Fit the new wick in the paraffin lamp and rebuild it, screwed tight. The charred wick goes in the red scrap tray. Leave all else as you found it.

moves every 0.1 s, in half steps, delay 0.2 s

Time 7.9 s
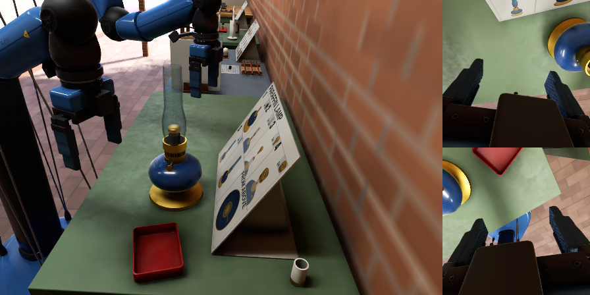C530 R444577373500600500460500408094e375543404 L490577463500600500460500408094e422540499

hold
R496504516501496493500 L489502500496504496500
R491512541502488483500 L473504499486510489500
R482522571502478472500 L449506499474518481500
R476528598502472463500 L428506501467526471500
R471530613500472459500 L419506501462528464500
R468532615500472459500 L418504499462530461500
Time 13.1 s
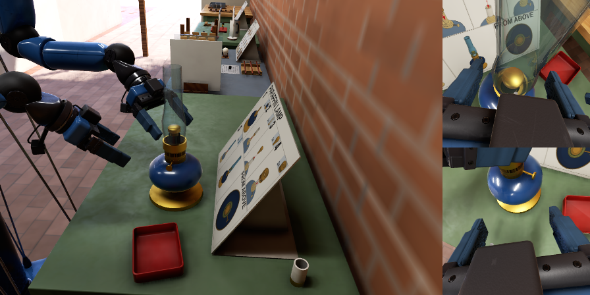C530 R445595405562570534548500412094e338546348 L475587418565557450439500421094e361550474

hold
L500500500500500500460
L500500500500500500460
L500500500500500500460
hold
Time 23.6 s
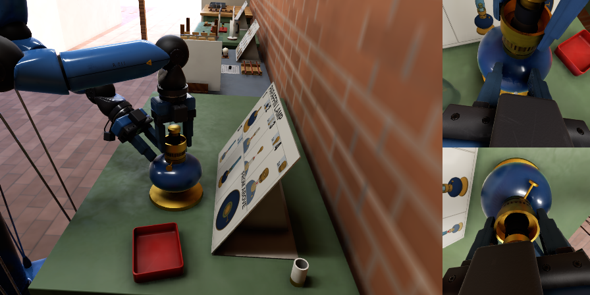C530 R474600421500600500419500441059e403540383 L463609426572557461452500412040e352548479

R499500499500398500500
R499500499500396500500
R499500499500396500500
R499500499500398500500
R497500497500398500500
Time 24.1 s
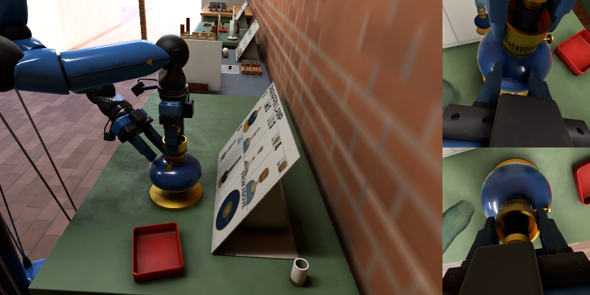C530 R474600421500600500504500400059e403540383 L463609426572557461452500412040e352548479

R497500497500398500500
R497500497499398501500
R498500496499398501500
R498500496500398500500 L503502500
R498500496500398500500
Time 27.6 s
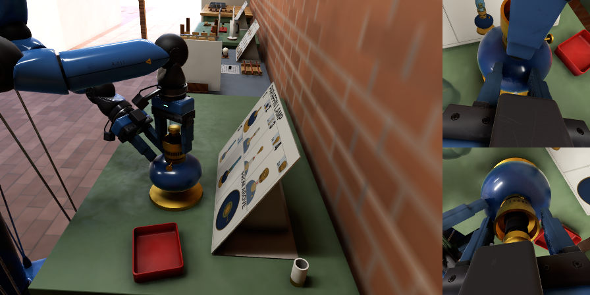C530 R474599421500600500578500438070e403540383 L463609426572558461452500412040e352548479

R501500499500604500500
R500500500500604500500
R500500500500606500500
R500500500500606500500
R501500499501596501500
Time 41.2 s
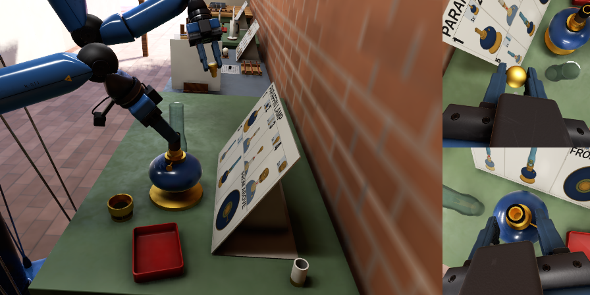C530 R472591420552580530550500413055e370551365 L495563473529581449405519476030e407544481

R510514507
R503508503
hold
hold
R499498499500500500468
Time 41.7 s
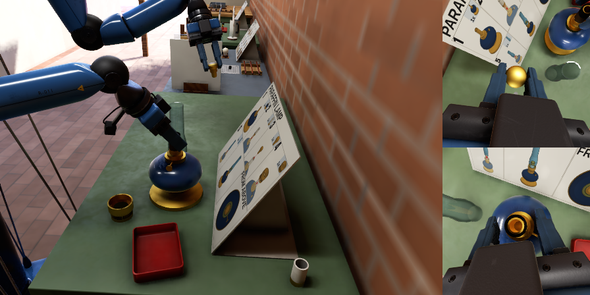C530 R475596422552580530550500413055e374550367 L495564473529581449405519476030e407544481

hold
hold
hold
hold
hold
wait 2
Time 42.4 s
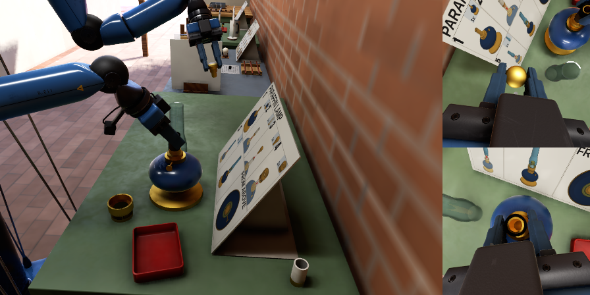C530 R475596422552580530550500413028e374550367 L495564473529581449405519476030e407544481

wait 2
R500488500
R500474500
R500458500
R500446500
R500440500
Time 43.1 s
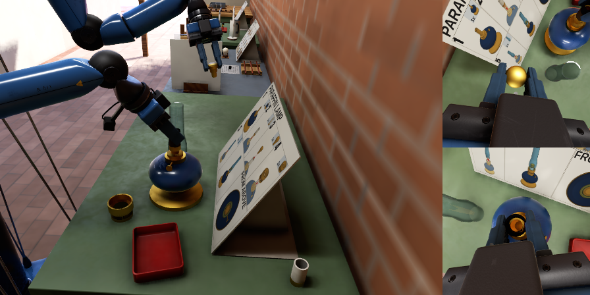C530 R475592421552580530550500413028e374550367 L495563473529581449405519476030e407544481

R498442496
R499462472
R497488442500502500500
R498520415
R496546400499502499500
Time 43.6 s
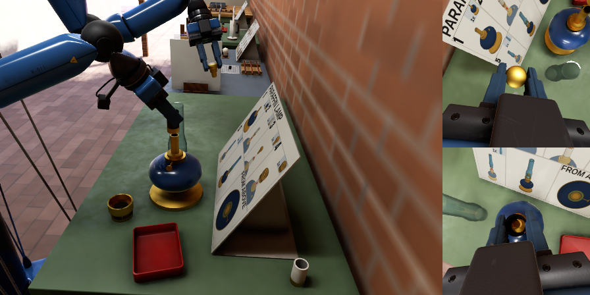C530 R475579417552580530550500413028e374550367 L495564473529581449405519476030e407544481

R496562400
R497570404500502500500
R499576408500504500500
R499580411
R498578415
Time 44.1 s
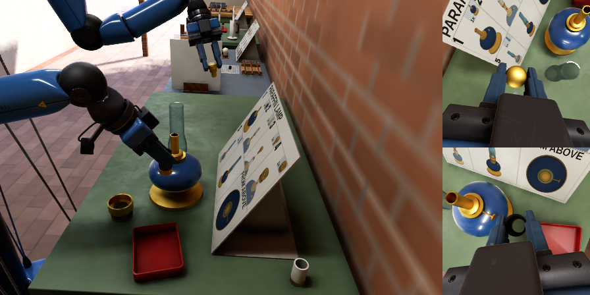C530 R474594391553580530548501413028e365551362 L495563473529581449405519476030e407544481

R498574421
R497556439
R499534460
R501516482499502501500
hold
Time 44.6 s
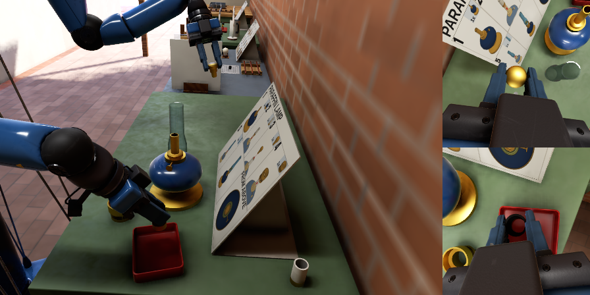C530 R473613371553579529548500412028e364551363 L495563473529581449405519476030e407544481

hold
hold
hold
hold
R497510497
R494520495
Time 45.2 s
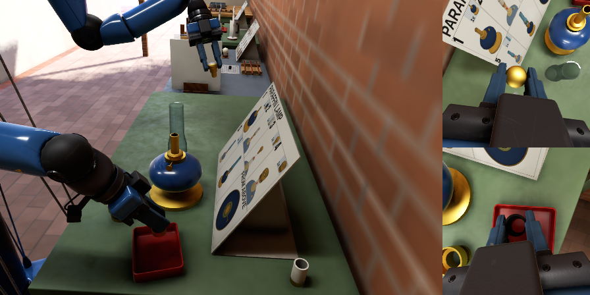C530 R474614370553580528547500412028e365551363 L495564473529581449405519476030e407544481

R493534493
R494544495
R497546494
R498544496
R499534499
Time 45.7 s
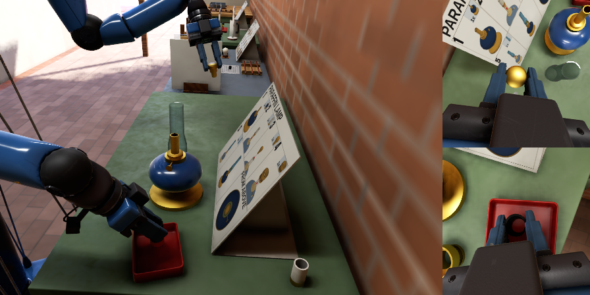C530 R472621369553580528547500412028e365551362 L495563473529581449405519476030e407544481

R499520499500500500516
R497508500
hold
hold
R500500500
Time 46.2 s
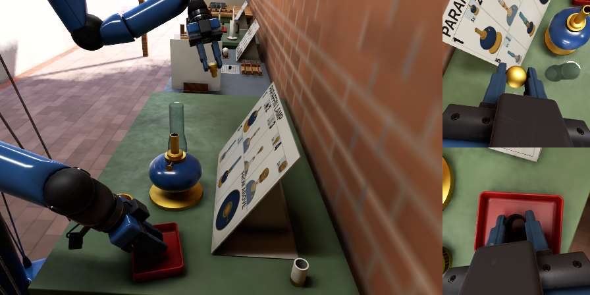C530 R472629368553580529547500412028e368551362 L495563473529581449405519476030e407544481

hold
hold
hold
R500490500
R500476500
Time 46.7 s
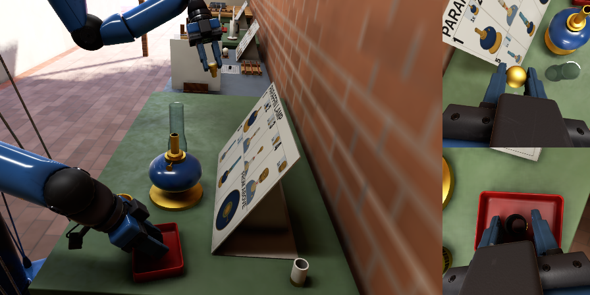C530 R472629368553580528547500412044e368551362 L495564473529581449405519476030e407544481

R500460500
R503448500500500500514
R513436495501500499500
R528426491501498499500
R542416485501498499500
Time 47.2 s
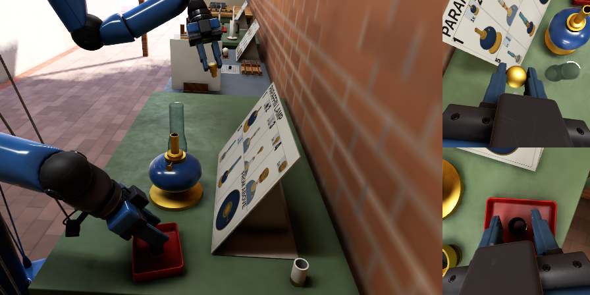C530 R473619368553580528547500412044e365551362 L495563473529581449405519476030e407544481

R550408482501498499500
R555406480
R555406480501498499500
R556406479
R556408479501498499500
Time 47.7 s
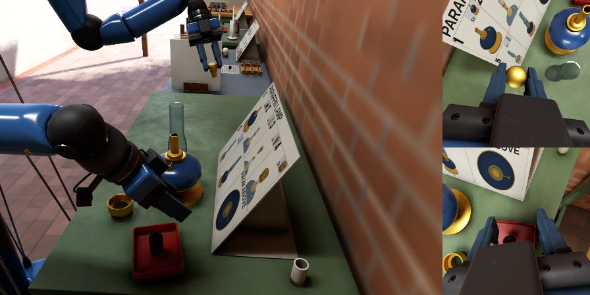C530 R485595363554579530548500412058e373551361 L495564473529581449405519476030e407544481

R556412481500498497500
R552420483500498497500
R539442488
R524464492501500499500
R510482495
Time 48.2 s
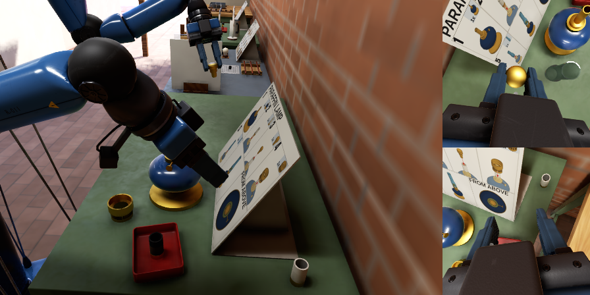C530 R500572358555578531550500413058e391547357 L495563473529581449405519476030e407544481

hold
R500498500
hold
hold
R500506500 L500504500
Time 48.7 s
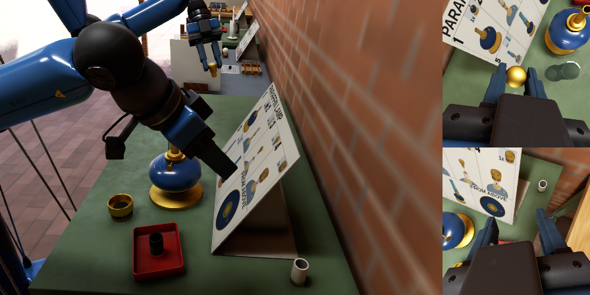C530 R502568357555577532550500413058e395546356 L495563473529581449405519476030e407544481

R500516500e500514500 L500514500e500514500
R499524499e501528499 L500524500e500528500
R499532499e501538499 L500532500e501538501
R500540500e500540500 L500540500e500540500
R500550500e497542500 L500550500e496542499
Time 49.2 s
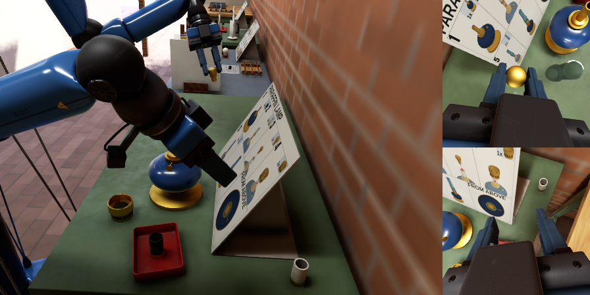C530 R502573357555577532550500413058e394549356 L495568473529581449405519476030e407547481

R500550500e499540501 L500550500e496542499
R500542500e500540500 L499542499e499540499
R500538500e500540500 L499538499e500540500
R500538500e500540500 L500538500e500540500
R500540500e500540500 L500540500e500540500
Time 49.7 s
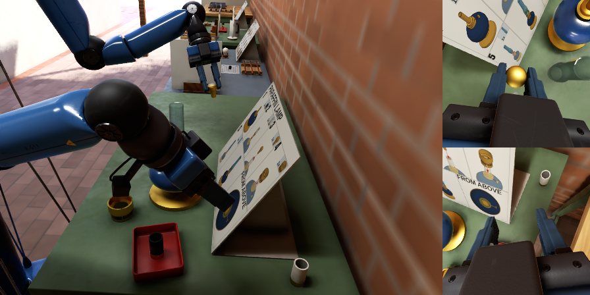C530 R502585357555577532550500413058e394560356 L495580473529581449405519476030e406558480

R500540500e500540500 L499538501e500540500
R499540501e500540500 L499540501e500540500
R499538501e500540500 L500538500e500540500
R500536500e501540499 L499536499e500540500
R499538499e501540499 L499538499e500540500
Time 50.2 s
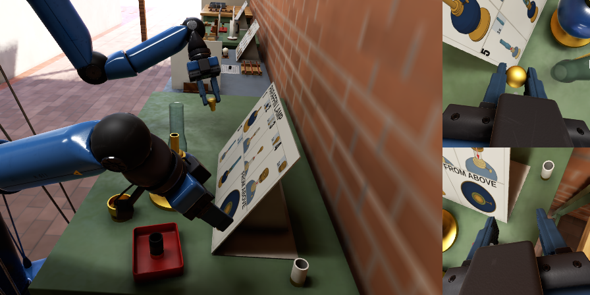C530 R502597357555577532550500413058e394571356 L495592473529581449405519476030e406569480

R499540499e500540500 L500542500e500540500
R500542500e500540500 L500542500e500540500
R500540500e500540500 L500538500e500540500
R500538500e501540499 L500536500e500540500
R500538500e501540499 L500538500e500540500
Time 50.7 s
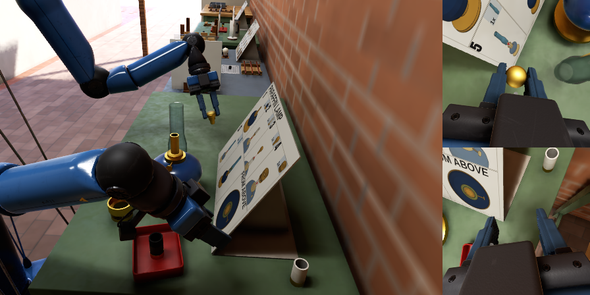C530 R502608357555577532550500413058e394582356 L495603473529581449405519476030e406580480

R500538500e501540499 L500538500e500540500
R500540500e500540500 L500540500e500540500
R500538500e500540500 L500538500e500540500
R499534501e501540499 L499534501e501540501
R499526499e504540498 L499526501e503538503
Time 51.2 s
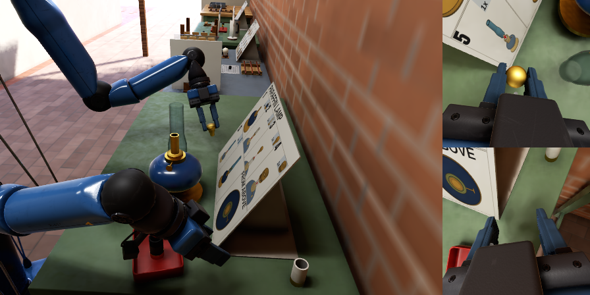C530 R502619357555577532550500413058e394593356 L495614473529581449405519476030e406591480

R499516499e503526500 L500516500e501526501
hold
hold
hold
hold
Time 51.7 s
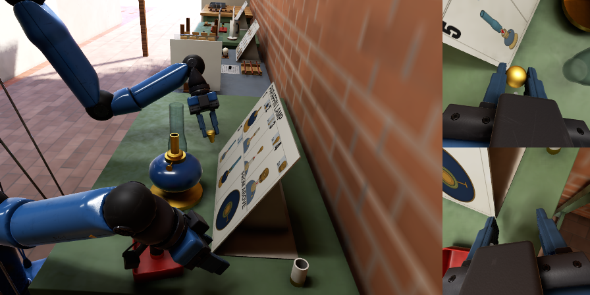C530 R502623357555577532550500413058e395601356 L495618473529581449405519476030e407599481

hold
R522496491500498500500
R549492480
R579488475501498499500
R601486475501496499500
R611484479501496496500
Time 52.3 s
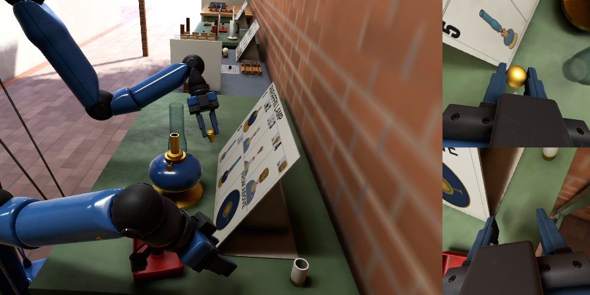C530 R507623355555577532550500414058e400599354 L495618473529581449405519476030e407599481

R606484484503498494500
R578488491
R548490496500500497500
R523496499500500497500
R506498500
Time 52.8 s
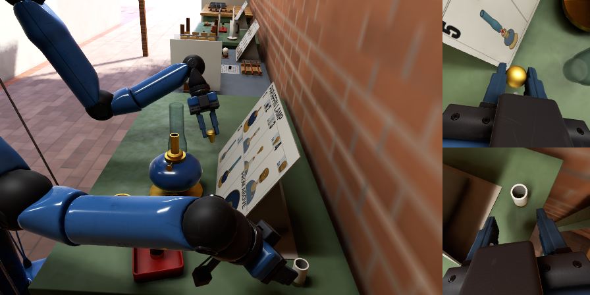C530 R533619350556575535553501415058e423583348 L496619473529581449405519476030e407599481

hold
hold
R500500500
hold
R503502503
R510510507
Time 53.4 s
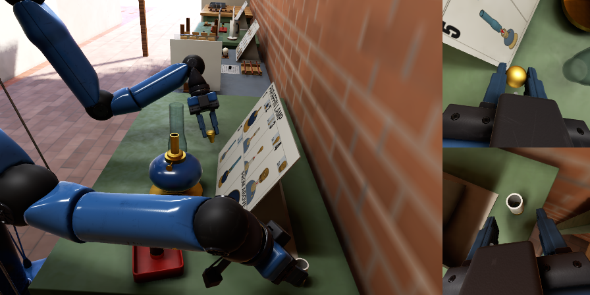C530 R536619349557574535553500415058e425581348 L495618473529581449405519476030e407599481

R517518514
R526528519500498500500
R532532522
R532534519
R524530515
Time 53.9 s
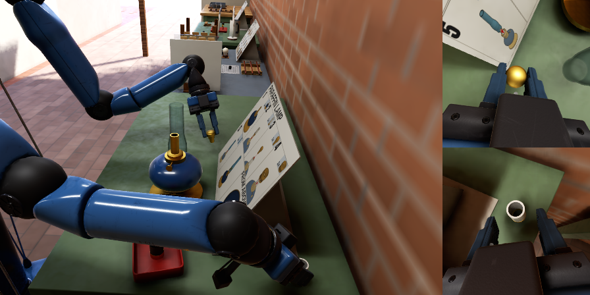C530 R541624353557574536554500416058e429578348 L495618473529581449405519476030e407599481

R514520511
R506510505
hold
hold
R500500500500500500465
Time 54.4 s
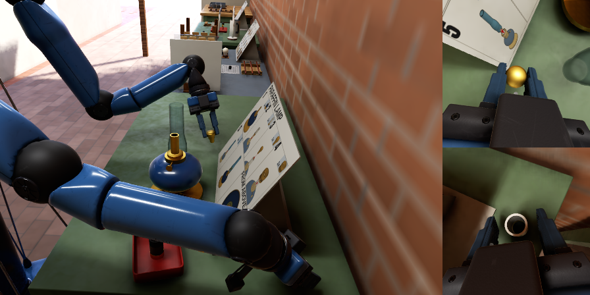C530 R546630356557574536554500416058e435571349 L495619473529581449405519476030e407599481

hold
hold
hold
hold
hold
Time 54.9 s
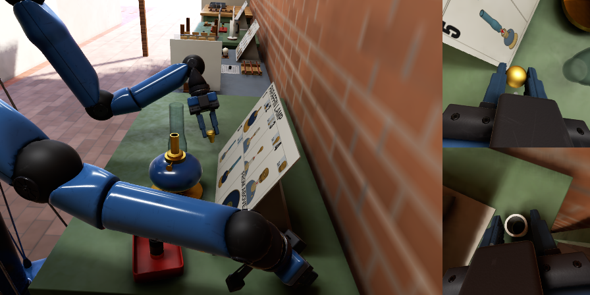C530 R546630356557574536554500416034e436571349 L495619473529581449405519476030e407599481

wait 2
R500484500
R496470499
R472464495499498499500
R445466492497494497500
R422470489497494494500
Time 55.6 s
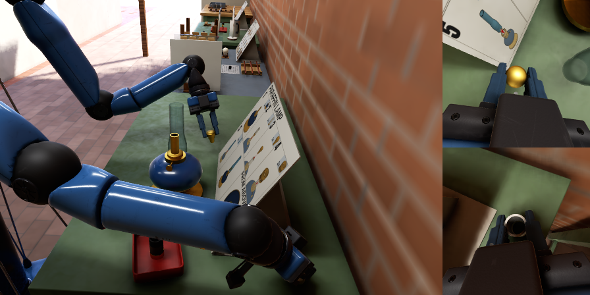C530 R546627356557574536554500416028e435572349 L495619473529581449405519476030e407599481

R408470493497494494500
R400474501498494496500
R394476510499494499500
R392482527500492500500
R395488547500490503500
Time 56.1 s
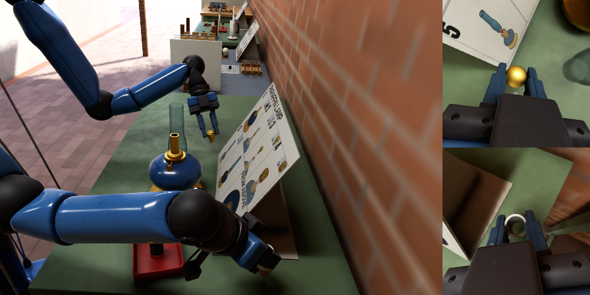C530 R525618354558573536557495418028e414591351 L495618473529581449405519476030e407599481

R410500569502490504500
R430510591503490506500
R456520604503488506500
R483524608503490506500
R500522591504492504500
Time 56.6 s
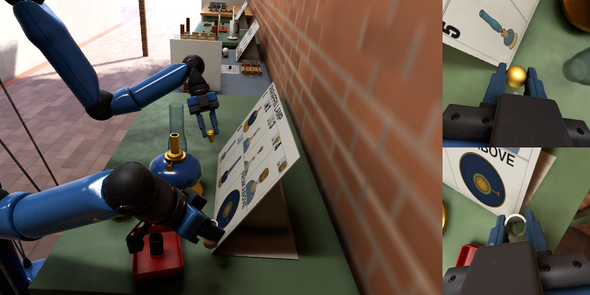C530 R499616369554574540563497422028e394601358 L495618473529581449405519476030e407599481

R505516562501494501500
R504510534
R502502513
hold
hold
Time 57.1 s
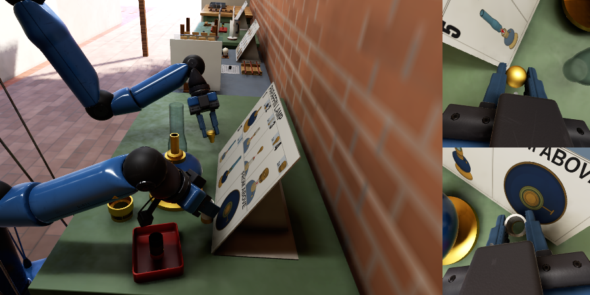C530 R498621390549575545568500427028e393602363 L495619473529581449405519476030e407599481

hold
R500498500 L500498500
R499490501e500492500 L500490500e500492500
R499480501e500480500 L499478499e500480500
R499470499e500468500 L497468500e497468500
R499462499e500460500 L497462500e500462500
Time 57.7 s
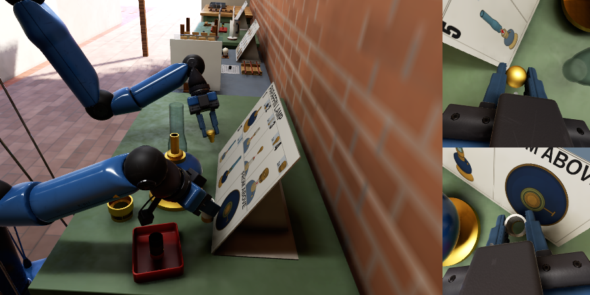C530 R498621390549575545568500427028e393601363 L495618473529581449405519476030e407598481

R499452499e503458500 L500454500e501458501
R500448500e503458500 L500448500e504458501
R500454500e503458500 L500452500e501458501
R500456500e503458500 L500456500e501458501
R500460500e500460500 L500460500e500460500
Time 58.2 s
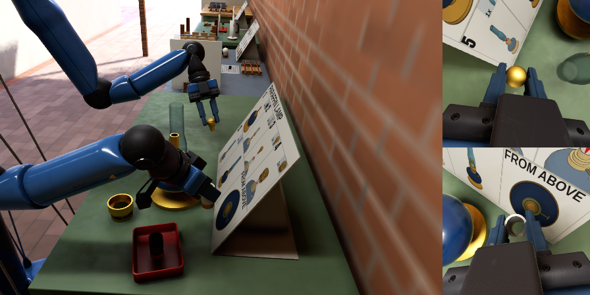C530 R498609390549575545568500427028e394591363 L495606473529581449405519476030e407588481

R500458500e500460500 L500460500e500460500
R499458501e500460500 L500458500e500460500
R500460500e500460500 L500460500e500460500
R500460500e500460500 L500460500e500460500
R500460500e500460500 L500460500e500460500
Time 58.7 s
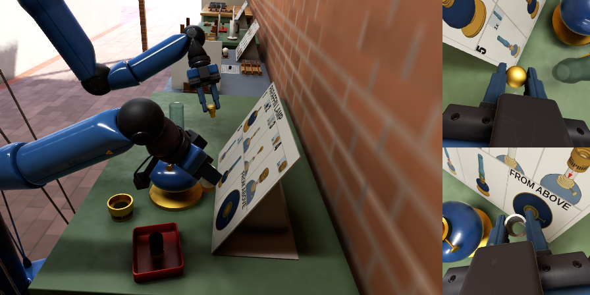C530 R498598390549575545568500427028e394579363 L495595473529581449405519476030e407577481

R500458500e500460500 L500458500e500460500
R500460500e500460500 L499460499e497460500
R499460499e500460500 L499460499e497460500
R499460499e500460500 L499460501e500460500
R499460501e500460500 L499460501e500460500
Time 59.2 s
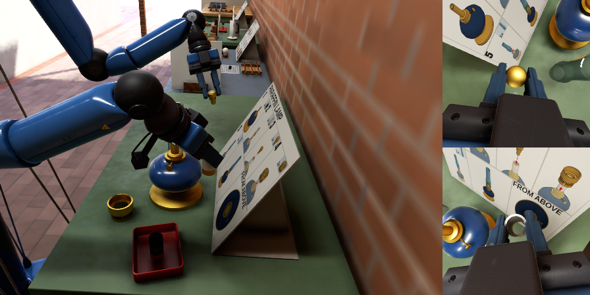C530 R498587390549575545568500427028e394568363 L495584473529581449405519476030e407566481

R499460501e500460500 L500460500e500460500
R500460500e500460500 L500460500e500460500
R500460500e500460500 L500460500e500460500
R500460500e500460500 L500460500e500460500
R500462500e500460500 L500462500e499460499
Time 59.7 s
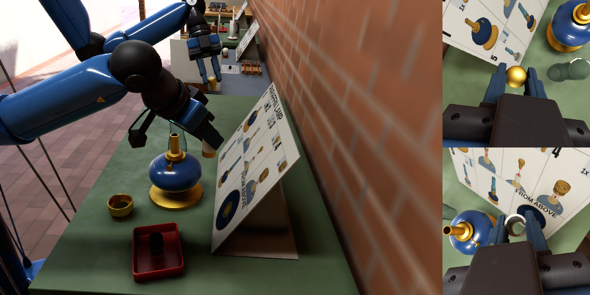C530 R498576390549575545568500427028e394557363 L495573473529581449405519476030e407555481

R499470499e497460500 L500470500e496462499
R499482499e497472500 L499482499e496472499
R500492500 L499492499
hold
hold
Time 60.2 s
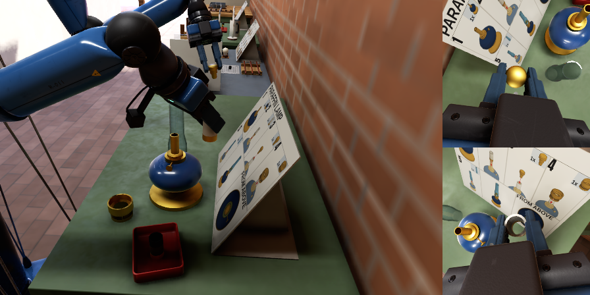C530 R498567390549575545568500427028e393547363 L495564473529581449405519476030e407545481

R500498500
hold
R496500502 L499500499
R485504519501496501500 L495512479497496503500
R470510540500490503500 L489526454496488507500
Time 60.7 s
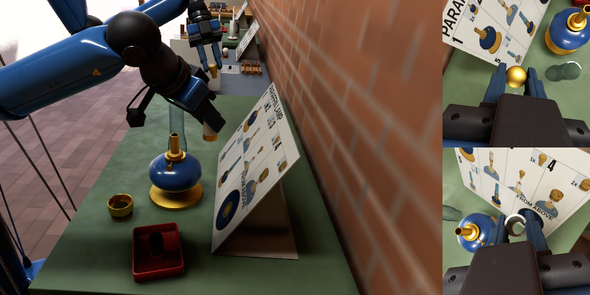C530 R498567390549575545568500427028e393547363 L495564473529581449405519476030e407545481

R451518564499488501500 L482544426496480510500
R436524582500488500500 L480558404493474513500
R429530593501488499500 L477562396492472514500
R430532594501488499500 L479560400492472514500
R441532579503488500500 L482546423493478510500
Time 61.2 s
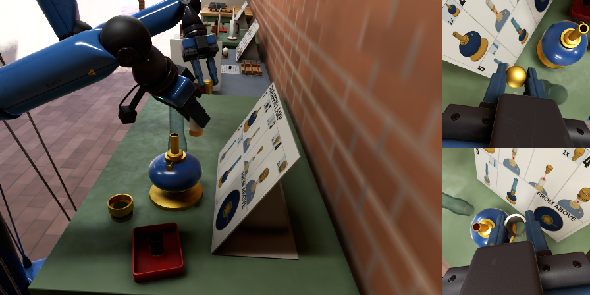C530 R489571403544576548574500432028e386549365 L492574458530581450408510462030e399548474

R455532562504488498500 L490530449496486507500
R475528535504490498500 L496516475
R492520512 L500506492499498501500
R500510500
hold
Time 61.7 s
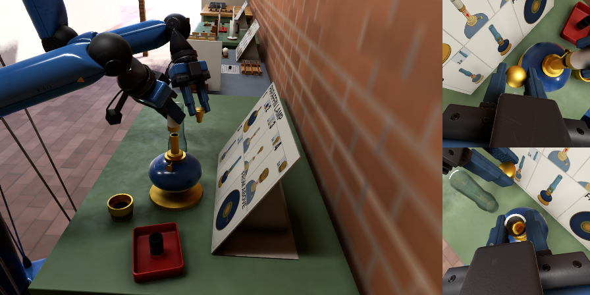C530 R475580423540574554580500440028e377551366 L488585440531582452415501447030e391550470

hold
hold
hold
L500498500
L499496499
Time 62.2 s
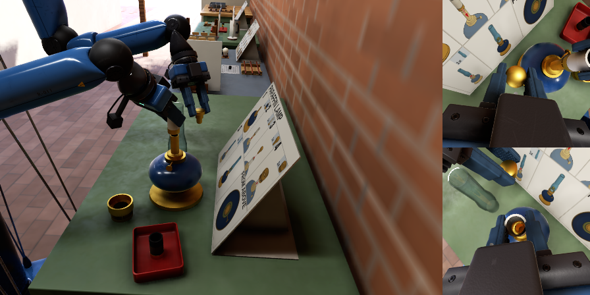C530 R475581423540574555580501441028e376551366 L488585440531582451416500446030e391550470

hold
hold
hold
R497500500499500499500
R500502500
R500504500497500500500
